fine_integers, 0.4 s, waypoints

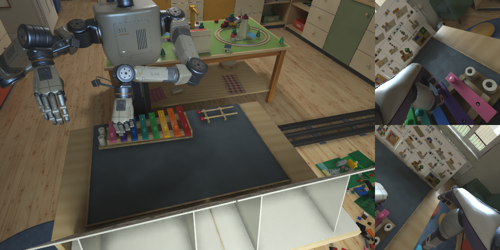R 536 -321 251, 0 0 -100, 100 0 0, 96, tips 15 -12 123, 21 106 124, 4 106 125, -13 107 122, -28 104 102. L 521 -160 80, -4 2 -100, -92 39 4, 4, tips 16 -33 124, 16 -58 125, 6 -45 63, -10 -43 56, -22 -42 50. Base. Camera 1250 -183 720, -69 28 -66, 38 93 0
53552,-32123,25149,22205,22218,-1,9600,1495,-1203,12307,2111,10564,12424,395,10632,12533,-1254,10668,12163,-2815,10435,10223,52081,-16024,8026,17223,-26030,-559,368,1626,-3306,12383,1576,-5847,12517,609,-4502,6293,-1011,-4317,5567,-2204,-4196,5045,0,0,0

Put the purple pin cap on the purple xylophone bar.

53562,-32138,25148,22210,22212,-3,9600,1492,-1200,12307,2112,10562,12425,393,10631,12533,-1256,10666,12164,-2816,10434,10224,52088,-16039,7976,17222,-26026,-562,1415,1545,-2525,12402,1522,-6634,12540,609,-4401,6592,-1011,-4167,5867,-2204,-4096,5245,2,6,0
